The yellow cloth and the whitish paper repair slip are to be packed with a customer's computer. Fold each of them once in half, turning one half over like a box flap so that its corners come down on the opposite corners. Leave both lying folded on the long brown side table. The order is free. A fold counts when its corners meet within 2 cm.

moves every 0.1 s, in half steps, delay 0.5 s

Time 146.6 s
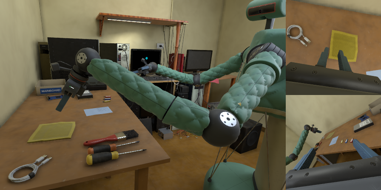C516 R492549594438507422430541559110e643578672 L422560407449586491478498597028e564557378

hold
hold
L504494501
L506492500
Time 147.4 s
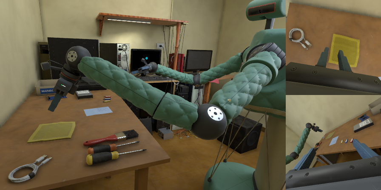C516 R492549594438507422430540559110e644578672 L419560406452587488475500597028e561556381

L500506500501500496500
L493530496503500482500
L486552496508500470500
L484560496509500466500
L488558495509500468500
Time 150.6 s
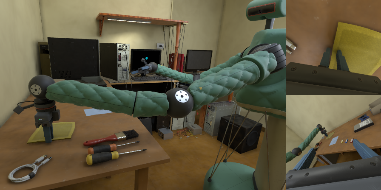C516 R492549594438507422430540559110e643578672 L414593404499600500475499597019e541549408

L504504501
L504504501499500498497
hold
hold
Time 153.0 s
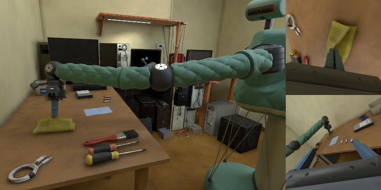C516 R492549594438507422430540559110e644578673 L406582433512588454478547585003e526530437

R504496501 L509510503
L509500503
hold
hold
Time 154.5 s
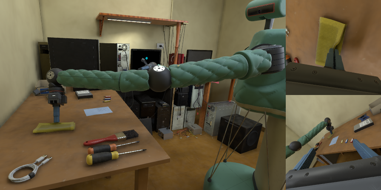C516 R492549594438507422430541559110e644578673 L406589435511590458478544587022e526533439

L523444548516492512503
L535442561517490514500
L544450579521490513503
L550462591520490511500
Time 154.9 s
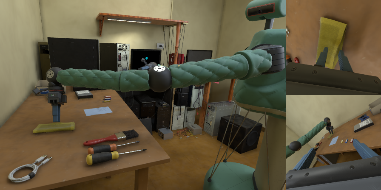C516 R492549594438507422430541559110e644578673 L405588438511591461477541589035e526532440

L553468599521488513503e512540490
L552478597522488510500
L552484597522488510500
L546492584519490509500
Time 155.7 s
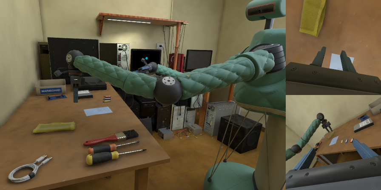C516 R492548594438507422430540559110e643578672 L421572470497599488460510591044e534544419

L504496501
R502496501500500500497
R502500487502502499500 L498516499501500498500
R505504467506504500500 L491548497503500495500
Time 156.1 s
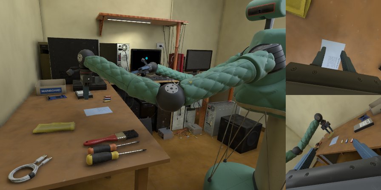C516 R492548594438507422430540559110e643578673 L427573481493600497456500590044e536548418

R507514446510506499493 L488572495504500493500
R510524428511510497487 L490578495504500493500
R515534418515512495500 L494562495503500495500
R518540415518512497493 L499540498
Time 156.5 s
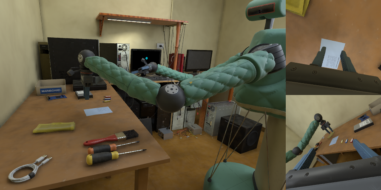C516 R492549593438508422430540559107e643577673 L426574481494600497456500590044e536548418

R521546416518510497500e468478491 L502522501
R520550415517510495494e467514468 L505512503
R518554415517512495500 L512506505
R516554416517512495493 L524502511500502500500
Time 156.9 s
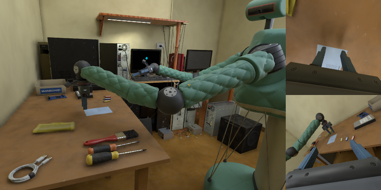C516 R493555578433516427435536567094e641570676 L424590479500600500456500590044e536553422

R516554420517512495500 L541502519
R515554416517512495493 L558502526500504500500e514530492
R513556417517510495500 L569502529500506500500
R513556419517510495493e469546426 L572502533500506500500
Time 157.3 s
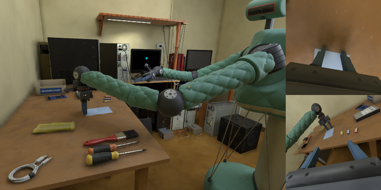C516 R497566560428527436442529577081e636572671 L424594480500600500456500590044e537554421

R511558419519510494500e468540422 L574502532499506498500
R507556419519510494494e465538417 L574502532499506498500
R501554420517512495500e464532415 L570502531502506499500
R494554418517512495494 L568502532501506498500
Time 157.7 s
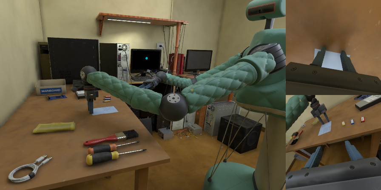C516 R499578542425538446450521584067e631587655 L435594484499600500459500591044e541559416

R485548421517510493500 L558502526499504498500
R476544428517508493497 L546502522
R469528445513506496500 L531502514500502500500
R466514464510506497500
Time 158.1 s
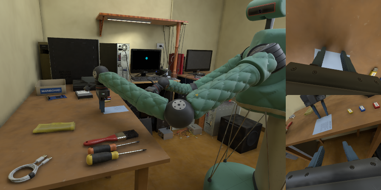C516 R500593522423549459459510591048e624595639 L451594491499600500463500593044e545563410

R476504484506504498500e469484467
R490500495
R500496500
R502494501500500500500
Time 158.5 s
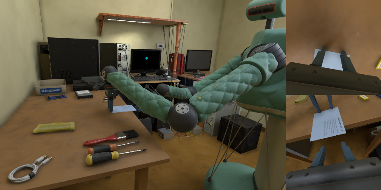C516 R493601508423556469464501593045e615597621 L459594495499600500465500594044e547564407

hold
R500480500
R498456499 L504502501
R498434499
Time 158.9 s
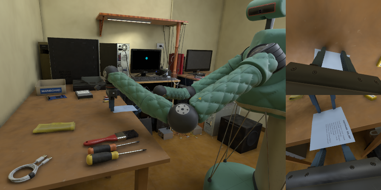C516 R491602506423557471465500594045e612596618 L459594495499600500465500594044e547564407

R499428498
R493424496
R479426492
R467440487
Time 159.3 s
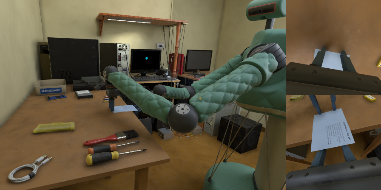C516 R490598506423557472465500594045e610594618 L459594495500600500465500594044e547564407

R460456485
R462476486
R467496487
R469514488
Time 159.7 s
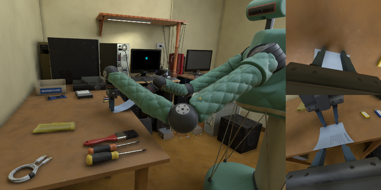C516 R488583505423557471465500594045e604587617 L459594495500600500465500594044e547564407

R471524488500500500500
R469522488
R462512486
R462512486
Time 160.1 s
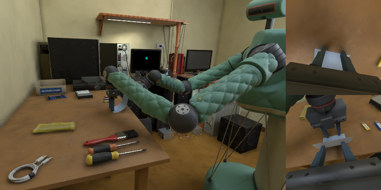C516 R479578502423557471465500594045e599582611 L459594495500600500465500594044e547564407

R471518486
R481526493e493496477
R491528497
R498524499
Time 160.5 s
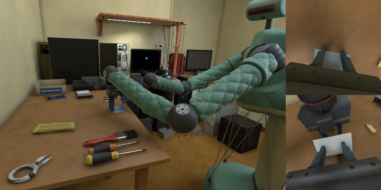C516 R470583499423557471465500594045e596581606 L459594495500600500465500594044e547564407

R500518500
R502508499
R502502501
hold
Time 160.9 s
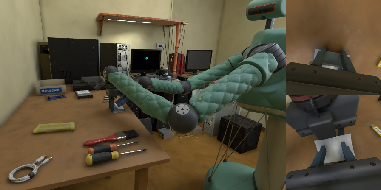C516 R466588497423557472465500594045e595580602 L459594495500600500465500594044e547564407

hold
hold
hold
hold
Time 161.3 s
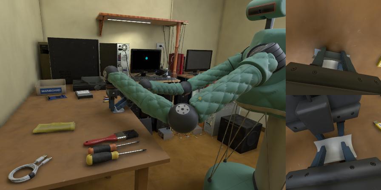C516 R466592497423557471465500594045e596581601 L459594495500600500465500594044e547564407

R504494501
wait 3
R512496505
R521496508
R524496510
R521496508
hold
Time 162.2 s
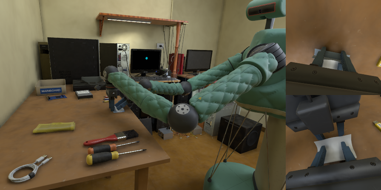C516 R466591497423557472465500594045e596581602 L459594495500600500465500594044e547564407

hold
R504496499
hold
hold
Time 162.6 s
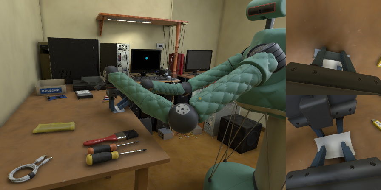C516 R470591498423557471465500594045e598583605 L459594495500600500465500594044e547564407

R510496505
R517496507
R514496504
hold
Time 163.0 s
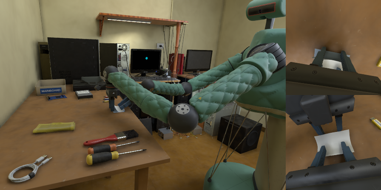C516 R471591499423557472465500594045e598584605 L459594495500600500465500594044e547564407

R502498501
hold
hold
hold
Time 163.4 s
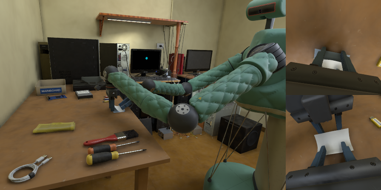C516 R473591500423557471465500594045e599584606 L459594495500600500465500594044e547564407

L502498501
R502496501 L498492499
R502490501 L488486495
R502484501 L480474489501500502516
R502474499 L480450477497500509500
R504464499 L487424462491500519531
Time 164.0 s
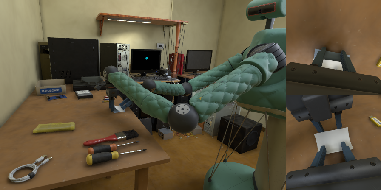C516 R473591500423557471465500594045e599585606 L459594495500600500465500594044e547564407

R506450500 L500414452489500526500
R512442505500500500519 L511420447489500526522
R527436519503500495500 L518424440491500526500
R540436536503500491538 L520426442491500526515
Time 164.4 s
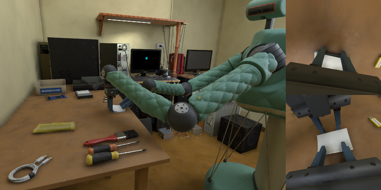C516 R473590500423557472465500594045e599584607 L456591493499600500465500594044e546561407

R552440549505500488500 L524426441491500526500
R562448554504500486525 L525430443490500524506
R565456556504500486500 L522446454491500519500
R564460554505500488508 L516462468493500512500
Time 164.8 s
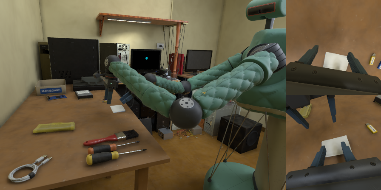C516 R474579500423558472465500594046e597579609 L456574482480598493465500594089e549553394

R551470543505500490500 L507480483497500505500
R537480533503500491500
R519490515
hold
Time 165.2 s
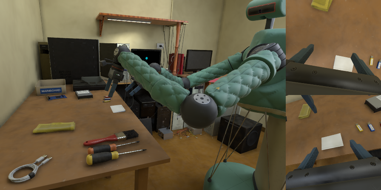C516 R486567511429565474465500594102e598575620 L460559470463592487466500594110e556545381

L504496501
hold
hold
hold
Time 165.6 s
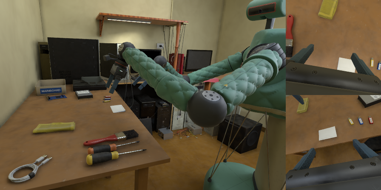C516 R496562519434571475465500594110e600572627 L461556466459590485466500594110e557544379

hold
L502496501
hold
L502496501
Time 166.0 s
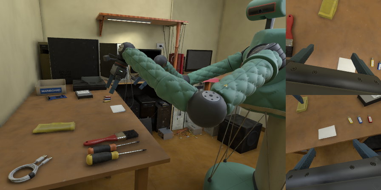C516 R496562519434571475465500594110e600572627 L461556466459590485466500594110e557544379

hold
hold
hold
hold
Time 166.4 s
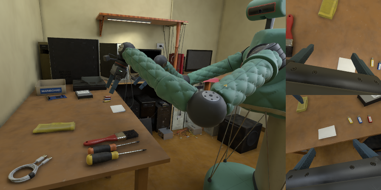C516 R496562519434571475465500594110e600572627 L461556466459590485466500594110e557544379

hold
hold
hold
hold
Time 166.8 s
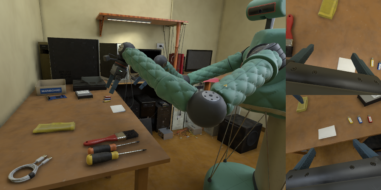C516 R496562519434571475465500594110e600572627 L461556466459590485466500594110e557544379

done
